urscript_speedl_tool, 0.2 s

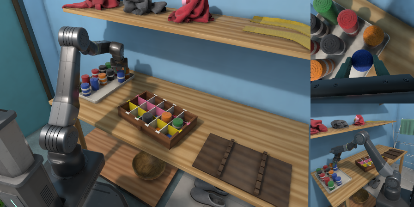R -238 679 1286, -5 91 42, 99 0 11, 51. Base. Camera 768, 0 60 80, 100 -1 0

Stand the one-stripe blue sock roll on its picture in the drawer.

speedl(in_tool([0.002, 0.037, -0.152, 0.00, 0.00, 0.00]), a=5)
rq_move(172)
set_base([0.000, 0.000, 0.00])
